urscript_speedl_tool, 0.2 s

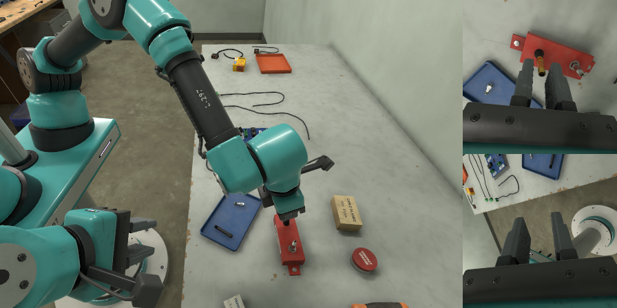R -131 354 184, 40 70 59, -5 66 -75, 30. L 129 477 316, 25 97 5, 21 -1 -98, 19. Camera 565, 1 70 72, 100 -2 0

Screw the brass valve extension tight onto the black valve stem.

speedl(in_tool([0.000, 0.000, 0.000, 0.00, 0.00, 0.00]), a=5) # right
rq_move(175) # right
speedl(in_tool([0.004, 0.022, 0.000, 0.52, 0.00, -1.94]), a=5) # left
rq_move(204) # left
